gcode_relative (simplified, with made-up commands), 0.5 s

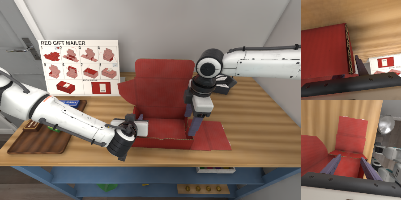R 465 -154 942, 0 0 -100, -100 5 0, 80. L 541 64 887, 81 -7 -59, 7 100 -1, 34. Base. Head 0 44. Camera 150 0 1371, 72 0 -69, 0 -100 0

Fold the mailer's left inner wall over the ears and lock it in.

T1 G91 G1 X0.0 Y0.0 Z0.0 A0.0 B0.0 C0.0 S80.5
T2 G91 G1 X0.6 Y0.0 Z-0.2 A0.1 B0.0 C0.4 S10.5
